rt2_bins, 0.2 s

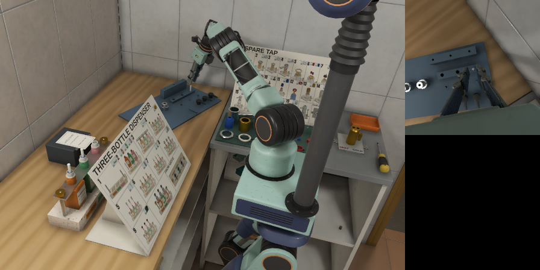R 494 -602 938, 33 -11 -94, -31 -95 0, 20. Base. Camera -11 902 1722, 23 -79 -57, -95 -32 7

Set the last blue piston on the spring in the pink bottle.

0 128 128 123 128 128 128 217 128 128 128
